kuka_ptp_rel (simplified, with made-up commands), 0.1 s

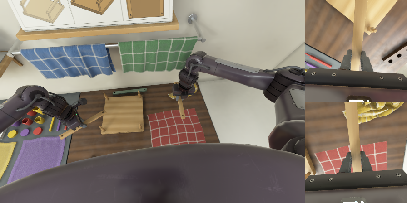R joints 64 46 -84 91 -75 -20 136, 480 -222 922, 5 -1 -100, -8 -100 0, 21. L joints 30 66 -48 104 -77 -21 54, 396 326 922, 2 -5 -100, -88 -47 1, 21. Torso joints 862. Base. Head -8 60. Camera 122 -9 1556, 49 -7 -87, -14 -99 0

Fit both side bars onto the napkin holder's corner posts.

R: PTP_REL {A1 1.17, A2 -1.75, A3 -1.77, A4 -0.19, A5 0.35, A6 0.28, A7 1.85}
R: GRIP(16.6)
L: PTP_REL {A1 2.21, A2 -0.90, A3 -2.19, A4 -0.83, A5 -0.02, A6 -0.07, A7 3.34}
L: GRIP(17.0)
